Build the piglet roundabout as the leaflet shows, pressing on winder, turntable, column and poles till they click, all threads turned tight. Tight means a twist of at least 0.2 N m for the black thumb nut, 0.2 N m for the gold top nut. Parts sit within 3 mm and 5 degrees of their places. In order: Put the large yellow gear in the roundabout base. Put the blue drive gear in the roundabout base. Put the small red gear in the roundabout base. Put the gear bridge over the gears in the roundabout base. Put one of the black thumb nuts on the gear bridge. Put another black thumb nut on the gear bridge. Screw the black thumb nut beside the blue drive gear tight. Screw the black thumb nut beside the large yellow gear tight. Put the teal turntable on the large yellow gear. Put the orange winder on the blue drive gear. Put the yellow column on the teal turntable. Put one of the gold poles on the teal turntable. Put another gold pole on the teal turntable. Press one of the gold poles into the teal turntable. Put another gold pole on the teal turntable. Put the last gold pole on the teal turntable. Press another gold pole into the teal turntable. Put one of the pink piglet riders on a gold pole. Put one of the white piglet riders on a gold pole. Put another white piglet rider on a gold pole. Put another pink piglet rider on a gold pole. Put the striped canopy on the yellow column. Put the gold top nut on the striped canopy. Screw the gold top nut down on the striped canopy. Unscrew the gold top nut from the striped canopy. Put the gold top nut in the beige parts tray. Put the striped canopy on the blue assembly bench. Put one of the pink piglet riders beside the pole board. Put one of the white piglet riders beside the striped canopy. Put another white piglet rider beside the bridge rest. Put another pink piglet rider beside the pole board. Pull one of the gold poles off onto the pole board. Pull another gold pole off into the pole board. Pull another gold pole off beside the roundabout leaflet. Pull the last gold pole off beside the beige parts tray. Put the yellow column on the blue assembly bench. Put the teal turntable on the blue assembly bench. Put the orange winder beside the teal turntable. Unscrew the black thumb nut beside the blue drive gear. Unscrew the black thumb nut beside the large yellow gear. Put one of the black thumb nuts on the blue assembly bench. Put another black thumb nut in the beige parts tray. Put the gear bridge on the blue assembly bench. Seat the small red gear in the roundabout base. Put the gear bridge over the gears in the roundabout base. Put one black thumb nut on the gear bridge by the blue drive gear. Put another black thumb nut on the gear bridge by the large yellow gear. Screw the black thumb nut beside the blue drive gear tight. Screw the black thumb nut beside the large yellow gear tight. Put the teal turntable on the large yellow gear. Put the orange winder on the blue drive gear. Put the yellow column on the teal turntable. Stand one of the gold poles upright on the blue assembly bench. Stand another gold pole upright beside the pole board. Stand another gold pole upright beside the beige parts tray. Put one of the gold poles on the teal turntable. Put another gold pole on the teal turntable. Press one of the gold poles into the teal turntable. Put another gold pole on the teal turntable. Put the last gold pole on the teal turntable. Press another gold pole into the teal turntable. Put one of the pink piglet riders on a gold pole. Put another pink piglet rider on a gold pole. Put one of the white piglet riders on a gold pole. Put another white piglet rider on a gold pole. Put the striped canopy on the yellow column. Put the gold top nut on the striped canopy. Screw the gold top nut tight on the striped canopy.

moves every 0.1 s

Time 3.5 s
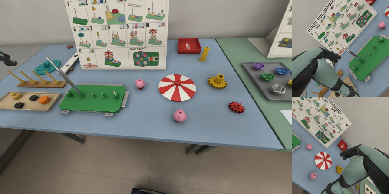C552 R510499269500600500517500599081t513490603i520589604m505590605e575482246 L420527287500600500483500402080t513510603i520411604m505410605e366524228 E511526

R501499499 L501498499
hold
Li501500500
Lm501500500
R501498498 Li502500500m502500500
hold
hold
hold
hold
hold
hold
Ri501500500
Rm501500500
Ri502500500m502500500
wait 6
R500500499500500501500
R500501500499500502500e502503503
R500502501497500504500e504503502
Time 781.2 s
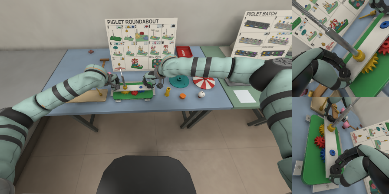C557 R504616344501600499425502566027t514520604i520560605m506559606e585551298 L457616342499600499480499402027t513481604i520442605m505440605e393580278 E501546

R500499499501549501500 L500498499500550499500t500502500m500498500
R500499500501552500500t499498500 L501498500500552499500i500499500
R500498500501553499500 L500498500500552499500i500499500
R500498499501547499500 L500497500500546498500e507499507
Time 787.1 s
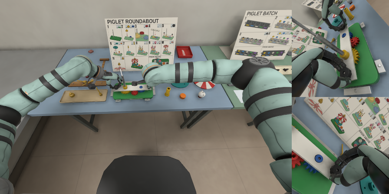C557 R504615344501600499495501600023t513522604i520556605m505558605e576553301 L457616342499600500416499446023t513478605i520444606m506442605e388573277 E501546

R501499498500448500500t500510498i500496499m500494498 L501499498500449500500t501486496i499506498m500505498e499505496
R501499499500446501500t500510497i499495499m500493498 L502498499500446500500t501488497i499507498
R502499499500448501500 L501498499501447500500i499507498m499506498
R501498500500451501500t500511497i499494498m500491497 L501498499501450500500t503488497
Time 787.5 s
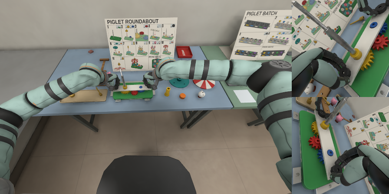C557 R504616344502600499426502567020t514524604i520556605m505557605e585553298 L457616342500600499479499402020t511476604i520444605m505443604e390576278 E501546

R501498501500451501500e496523498 L500498500500451500500
R501498500500448501500 L500498499500449501500m500505499
R500498499500458502500 L501498500501459502500
R499498499500479502500 L501498500501480502500
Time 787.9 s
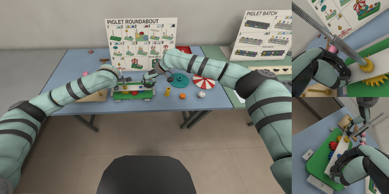C557 R504616344501600500400501503019t515523604i520555605m505555605e581561298 L457616342501600500547500412019t512477604i520445605m505444604e402581285 E501546

R499498499500494501500t497512497m500494498
hold
R500498499 Lt504490498i499505499m500503499
R500498499500502500500t499507498i500498499m500497499 L500498499499502500500t502495499i499503500m500502500
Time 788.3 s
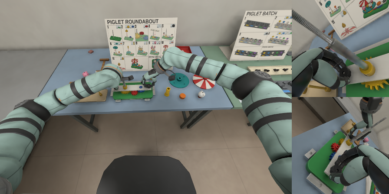C557 R504616344500600500400500498020t514523604i520555605m505555605e580562298 L457616342500600500551500414019t511477604i520445605m505444605e403581286 E501546

R500498499500504500500t501500500i500501500m500499500 L500498499499504500500t499500500i500501500m500501500
R500498500500517500500t501499500m500501500 L500498499500516500500t500501500i500499500m500499500
R501499500500536499500t501499500i500502500m500501500 L500499499500536500500t500501500i500498500m500498500
R501499498500547499500t500498500i500502500m500502500 L500499498500548500500t500501500i500497500m500497500
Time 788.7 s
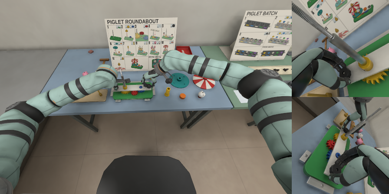C557 R504616344502600500404501527023t515521605i520557605m505557605e584558297 L457616342500600499525499403023t512479605i520443605m505443605e397579282 E501546

R500498497500548500500t500497500i500503500m500503500 L500498498500549499500t499502500i500497500m500497500
R500498498500548501500m500503499 L500498499500549499500m500498500
R500498499501550501500i500501500 L500498499500551499500t500503500
R500498499501552500500i500499500 L500498499499552499500t501502500i500499500
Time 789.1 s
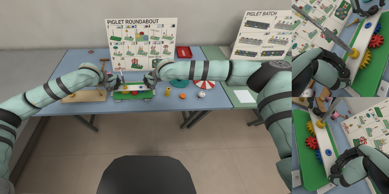C557 R504616344500600499448501585029t515519605i520559605m505560605e584553298 L457616342499600499451499413028t511481604i520441605m505440605e387574276 E501546

R500498500501553500500i500499500 L500498500500553499500m501499500
R500498500501545499500t499499500i500501501m500501501 L500497500500545498500t501501500i500499500
R500498499501524499500t498499500 L501497500500524498500
R500498498500507499500
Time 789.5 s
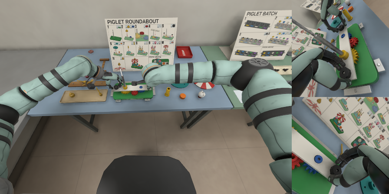C557 R504615344499600500506500600030t514518605i520560605m505561605e574554301 L457616342500600500410500456030t512482604i520440605m506439605e389571278 E501546

Ri500501500 Lt501500500
L501498498
hold
R501499499
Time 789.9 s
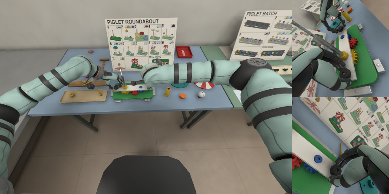C557 R504615344500600500507500600031t513517605i520561605m505561605e573553301 L457616342500600500410500456030t513482604i520440605m506439605e388572278 E501546

L500500499
hold
hold
Rt500502500i500498500m500498500 L501497500500500501500t500498500i500502500m500501500
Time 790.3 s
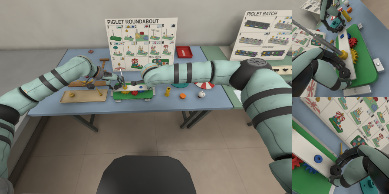C557 R504615344500600500507500600031t513517605i520561605m505561605e573553301 L457616342500600500410500456030t513482604i520440605m506439605e388572278 E501546

R501498499501500500500t500505500i500494500m500495500 L501496500t500495500i500505500m500505500
Rm500495500
R501499499500496500500t499505500i500495500m500495500 L501498499500496500500t500495500i499505500m500505500
R501499499500477500500t500502499i500499499m500499499 L501498499500477500500t500498500i499501500m499500500e496502496
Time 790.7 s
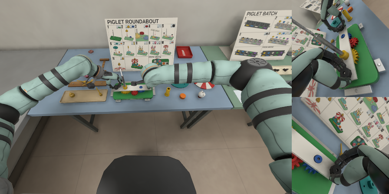C557 R504615344501600500504500600023t513521605i520556606m505557606e574554301 L457615342500600500411499454023t513479605i520444606m506444605e388571278 E501546

R501499499500457501500t500507498i499497498m500497498 L501499499500457501500t501493498i499503499m500501499
R502498498500448501500t501512497i499495499m500495498 L502499499501448501500t501488497i499505498m500504498
R502498498500446500500t500512497i499494499m500494498 L501497499501446500500t502488496i499506498m500506497
R501498499500448501500i499493499m500493498 L501497499501449500500t502487496i499507498m500507498
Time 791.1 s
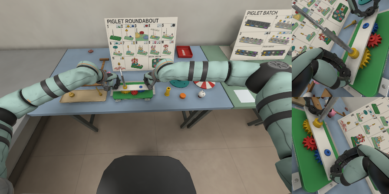C557 R504615344502600500437501578020t514524604i520556605m505557605e585553298 L457615342499600499464498407020t512477604i520444605m506444605e388572277 E501546

R501498500500451501500 L501497500501451500500t502488497
R501498501500451501500i499493498e493522499 L501497499501450500500e531515519
R500498500500449501500 L501497499500448501500
R500497499500462502500 L501497500500463501500
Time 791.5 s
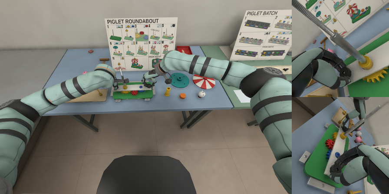C557 R504615344501600500401501513020t515524604i520555605m505556605e583560298 L457615342501600499539498408020t512477604i520445605m506444605e400578285 E501546

R500498499500483502500 L501497500501485502500
hold
Lt504486496i499505499m499505498
hold
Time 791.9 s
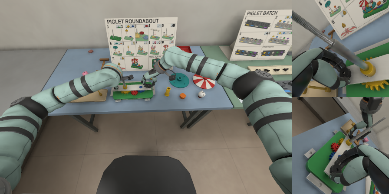C557 R504615344500600500400500498020t515523604i520555605m505556605e581562298 L457615342500600500551500414020t511477604i520445605m505445605e403578287 E501546

hold
R500497499
Rt497511497
R500497499
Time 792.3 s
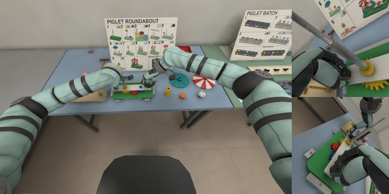C557 R504615344500600500400500498020t514523604i520555605m505556605e580562298 L457615342500600500551500414020t512477604i520445605m505445605e403578287 E501546

hold
hold
R500497499500503500500t499507498i500497499m500496499 L501497499500502500500t502491498i499504499m500503499
R500497499500509500500t500502500i500499500m500499500 L501497499500508500500t500498500i500501500m500501500
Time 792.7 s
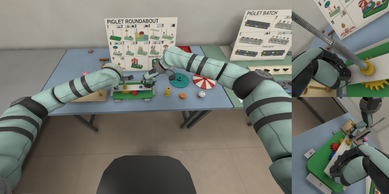C557 R504615344500600500400500500020t514523604i520555605m505556605e581561298 L457615342500600500550500413020t512477604i520445605m505444605e403578287 E501546

R500497500500527499500t500499500i500501500m500501500 L500498499499526500500t500501500i500499500m500499500
R500498500500544499500t500499500i500502500m500502500 L500498498499543500500t500501500i500498500m500499500
R500498498500548500500t500498500i499502500m500503500 L500498498500549499500t500502500i500498500m500498500
R500498497500547501500t501498500i499502500m500503500 L500499499500550499500t499502500i500497500m500497500
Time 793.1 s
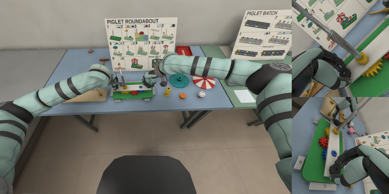C557 R504615344501600500415501553025t513521605i520557605m506558605e586553297 L457615342499600499498499400024t512479605i520443606m505443605e392576280 E501546

R500499498500549501500t501497500i500503500m500503500 L500499499500551499500t500503500i500497500m500496500
R500499499501552500500i500502500 L500498499500552499500i500497500
R500498499501553500500i500502500 L500499499500552499500m500499500
R500498499501552500500t499499500 L500498499500551499500m501500500
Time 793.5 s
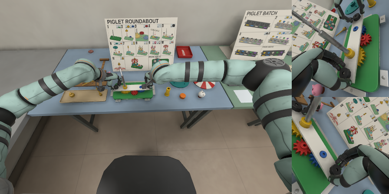C557 R504615344499600499476500597030t514518605i520560605m506561605e580552300 L457616342498600500428498431030t512482605i520440606m505439605e387571277 E501546

R500498499501535499500 L500497500500535498500
hold
hold
R501499498500501499500 L502498498500500500500
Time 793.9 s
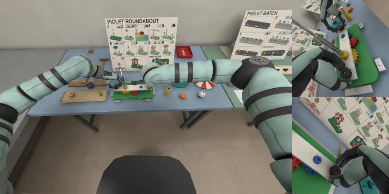C557 R504615344500600500507500600031t513518605i520561605m506561605e574552301 L457615342500600500410500456030t512482605i520439606m505439605e388570278 E501546

hold
hold
Rt499502500i500498500m500498500 Lt501498500i500502500m500502500
Rt499505500i500495500m500495500 L501498499499500500500t501495500i500506500m500505500
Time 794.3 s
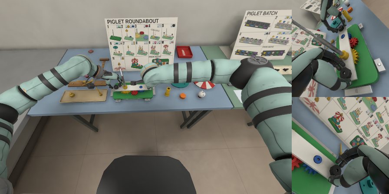C557 R504615344500600500508500600030t513518605i520560605m506561605e573552301 L457615342500600500410500456029t512482605i520440606m506440605e388570278 E501546

Ri500495500m500495500 L501498499m500505500
R502498499500497501500t500505500i500495500m500495500 L500499499500496500500t500495500i500505500m500505500
R501498499499481501500i500499499m500499499 L500499499500477501500t500497499i500501499m500501499
R501499499499465500500t501508498i500497499m500497499 L501499499500457501500t501492498i499504499m500502499
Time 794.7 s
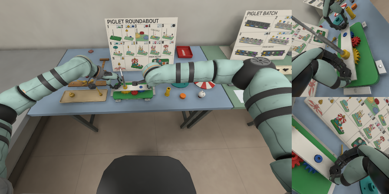C557 R504615344500600500495500600022t513521605i520556606m505556606e576553301 L457615342499600499418499443022t512478605i520444606m506444606e387570278 E501546

R502499498500458500500t501513496i499495498m500495497 L501499498500448500500t502487496i499506498m499505497e500504498
R501498499501456501500 L501498498501446500500t502488497
R501499499500456501500t500512497i499493499m500493498 L501498499501446500500t502488497i499508498m500507498
R501498499500456501500 L501498500501445500500
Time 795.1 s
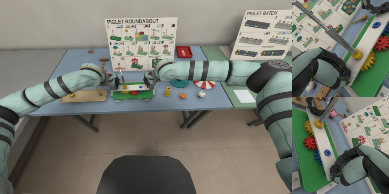C557 R504615344501600499436501577020t514524604i520556605m505556605e585553298 L457616342501600499484499401020t512477604i520445605m505444605e389572279 E501546

R501498500500456501500t499512497 L501498500501445501500
R501499500500456500500i499493498 L501498499500449501500i499506498
R500498500500456501500 L501497499500469501500
R500498499500459502500 L501497499500490502500
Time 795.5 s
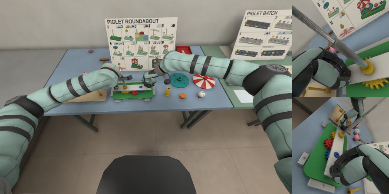C557 R504615344501600500402501520020t514523604i520555605m506556605e583557298 L457615342502600500550499413020t512477604i520445605m506444605e401576287 E501546

R499498499500475502500 L500498499
R499498499500491501500 Lt503489497i499505499m499505498
R500498498500498500500 L500498499500500500500t503490498i499504499
Lt503491498m499504498
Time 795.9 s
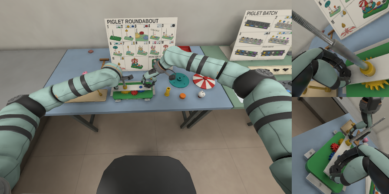C557 R504615344500600500400500498020t514523604i520555605m506555605e580560298 L457615342501600500551500414020t512478604i520445605m505444605e402576287 E501546

Rt499510498i499495499m500496499 Lt502493499i499503499m500503499
R500498499500503500500t500503499i500499499m500498499 L500498499500503500500t500497500i500501500m500501500
R500498499500509500500t500499500i500501500m500501500 L500498499500509500500t499500500i500499500m500499500
R501499500500526499500i500502500 L500498499500526500500t500501500i500499500m500498500
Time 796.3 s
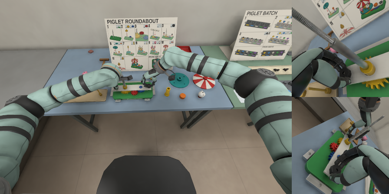C557 R504615344500600500400500504022t513522605i521556605m506556605e581560298 L457615342501600500545499411022t512479605i520444605m505444605e401576286 E501546

R501499500500543498500t500499500i500502500m500502500 L500498499500542500500t500501500i500498500m500498500
R500498498500548500500t501498500i500502500m500503500 L500499498500548500500t500502499i500498500m500497500
R499498496500546501500t501496500i500503500m500504500e501487501 L500498499500548499500t500503500i500497500m500497500
R499499497500547500500e496504501 L500498499500549499500i500497500
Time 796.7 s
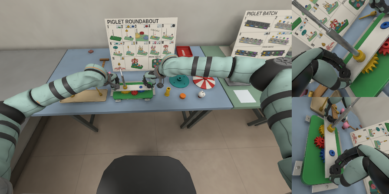C557 R504615344501600499424501565027t514520605i521559605m506559605e586551298 L457616342500600499480498402027t512481604i520442605m505441605e390573279 E501546

R500499500501551500500t500498500 L500498499500551499500
R500498500501553500500t499499500 L500498500500552499500
R500498500501553500500t499500500 L499498500500551499500i500499500
R500498499501537499500 L500498500500537498500t501500500
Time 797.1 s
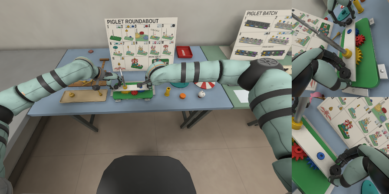C557 R504615344499600499493501600031t513518605i521561605m506561605e576553300 L457616342498600499417498444030t512483605i520440605m505440605e387569278 E501546

R501498498501515498500 L501497500500516498500
L502497499m500499500
Ri499500500
R501498499500500500500
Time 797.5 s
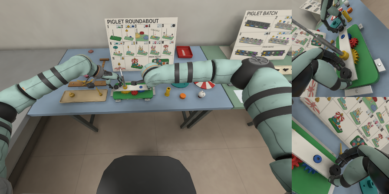C557 R504615344500600500506500600031t513518605i520561605m506561605e573552301 L457615342500600499410500457031t513483605i520439605m505439605e388569279 E501546

hold
R500499499t500504500i500496500m500496500 Lt500495500i500504500m500504500
R500499499t500506500i500495500m500495500 L500498499501500500500t500494500i500505500m500505500
Ri500495500m500495500 Li500505500m500505500
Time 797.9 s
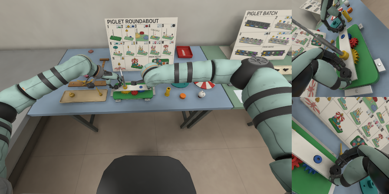C557 R504615344500600500507500600025t513520605i520558605m506558606e573553301 L457615342500600500410500456025t513479605i520442605m505442605e388569279 E501546

R500498499t500502500i500499500m500499500 Lt500499500i500501500m501500500
R500499499500493500500t500506498i500498499m500498498 L501499499500493501500t500495498i499502499m500501499
R501499499499473500500t501511497i500496499m499495498 L500499499500472501500t501490497i499504498m500503498
R501499499499454500500t501513496i499495498m499494497e529500492 L501498498500454501500i499504499
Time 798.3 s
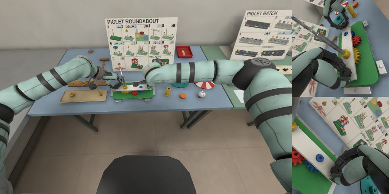C557 R504615344501600499488501599021t514523604i520555605m505557605e577553300 L457615342499600500420499440021t512477604i520443605m505443604e387568278 E501546

R502498499500447501500 L502498498500447500500i499505499m500503499e502506500
R502498499500447501500t499512497i499495499m500494499 L502498499501447500500t502491498i499506499m500504499
R502498500500449501500 L502498500501449500500t503490498i499507499
R501498501501452501500e502513498 L501498500501451500500
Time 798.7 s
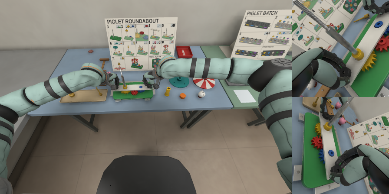C557 R504615344502600499421502561019t515524604i520555605m505556605e585552298 L457615342500600499486499401020t511477604i520444605m505444604e390571280 E501546

R501498502500451501500e492529499 L501498499501450501500t504488497m500505499
R501498501499449502500 L501498499500450501500t503487497i499507498
R500498500500466503500t496513496 L501498500500467501500
R499498500500487502500 L501498500500488502500
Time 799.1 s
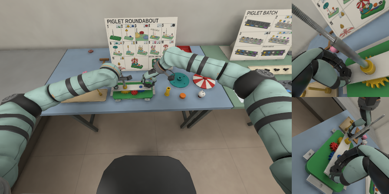C557 R504615344500600500400500501020t516523604i520555605m505555605e580561298 L457615342501600500550499413020t512477604i520444605m505445605e401574287 E501546

R499498500
hold
Rt496510497i500496499m500497498 L501498500t503489497i500506498
R500498500500503500500t498504499i500499499m500499499 L501498500500502500500t501496499i500502499m500502499
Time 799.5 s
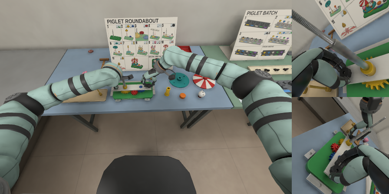C557 R504615344500600500400500498020t516523604i520555605m505555605e580562298 L457615342500600500551500414019t511477604i520444605m505445605e402574288 E501546

R500498500500508500500t500499500i500501500m500501500 L501498500500507500500t500501500i500499500m500499500
R500498501500525499500t500499500i500502500 L500498499500524500500t500501500
R500499500500542499500t500499500i500502500m500502500 L500499499499542500500t500501500i500498500m500498500
R500499498501548500500t500498500i500503500m500503500 L500499498500549500500t500502500i500497500m500497500
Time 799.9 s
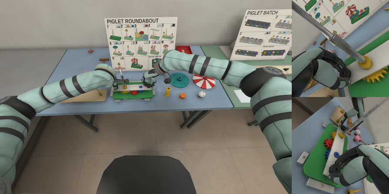C557 R504615344501600499406502535024t516520605i520557605m505556605e584556297 L457615342499600499519499402023t511479605i520443605m505443605e395574283 E501546

R500498497500548500500t500497500i499503500m500504500 L500498498500550499500t500503500i500496500m500496500
R500498498500549500500t500497500 L499498499500551499500t500503500
R500498499501551500500t499498500i500502500m500502500 L499498500500552499500
R500498500501552500500t498499500 L500499499500552499500t501501500
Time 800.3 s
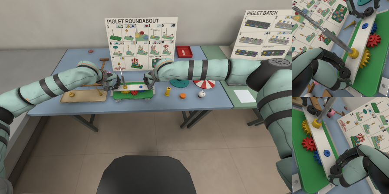C557 R504615344500600499455501589030t516518605i519560605m505560605e583552299 L457615342499600499445498417030t511482605i520439605m505439605e386569277 E501546

R500498500501552500500t498500500m500501500 L500498500500552499500
R500498499501537499500t498500500 L500497500500537498500t501500500
R500498499501516499500 L501497499500516498500
R501498498
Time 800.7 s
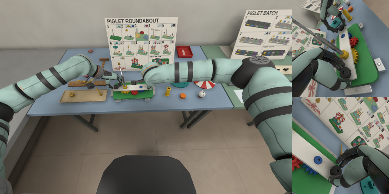C557 R504615344499600500507500600031t513517605i520560605m505561605e573552301 L457615342500600500410500456030t512482605i520439605m505439605e387568278 E501546

hold
L502498499
hold
hold
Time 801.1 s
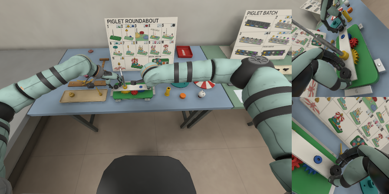C557 R504615344500600500507500600031t513517605i520560605m505561605e573552301 L457615342500600500410500456030t512482605i520439605m505439605e387568279 E501546

R501499499
L501498499
R501499499
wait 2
R501498499t500504500i500497500m500497500 Lt501496500i500503500m500503500
R502497498500500499500t500505500i500496500m500495500 L501498499t501495500i500504500m500505500
